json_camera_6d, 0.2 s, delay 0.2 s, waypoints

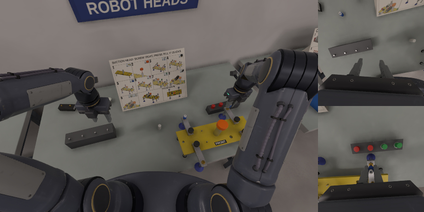R 375 -5 769, 0 59 81, 96 -22 16, 14. L -240 55 615, 0 59 81, 100 2 -1, 50. Base. Head 1 54. Camera 1596, 0 -59 -81
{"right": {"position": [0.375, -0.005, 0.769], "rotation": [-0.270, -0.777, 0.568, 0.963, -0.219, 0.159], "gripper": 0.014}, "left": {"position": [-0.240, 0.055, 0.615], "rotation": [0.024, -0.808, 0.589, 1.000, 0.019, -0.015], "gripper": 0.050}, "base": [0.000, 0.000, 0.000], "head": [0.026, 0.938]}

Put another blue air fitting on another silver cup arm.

{"right": {"position": [0.375, 0.001, 0.777], "rotation": [-0.264, -0.778, 0.570, 0.964, -0.216, 0.152], "gripper": 0.000}, "left": {"position": [-0.240, 0.055, 0.615], "rotation": [0.016, -0.810, 0.586, 1.000, 0.012, -0.010], "gripper": 0.050}, "base": [0.000, 0.001, 0.000], "head": [0.026, 0.938]}
